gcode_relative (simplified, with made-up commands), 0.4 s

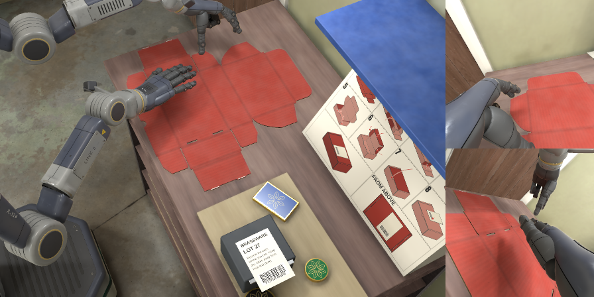R 556 21 799, 31 8 -95, 84 44 32, 30, tips 55 104 74, 26 144 97, 4 153 102, -17 145 98, -39 121 88. L 752 106 858, 13 -42 -90, -98 -22 -4, 96, tips 15 12 123, 24 -105 124, 6 -106 125, -10 -40 66, -22 -39 60. Base. Camera 320 -788 1878, 24 48 -84, 90 -44 0

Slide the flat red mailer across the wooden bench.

T1 G91 G1 X1.0 Y-0.2 Z-61.3 A0.3 B0.1 C0.0 S29.4
T2 G91 G1 X1.3 Y-1.0 Z-38.7 A-0.2 B0.1 C0.0 S96.0
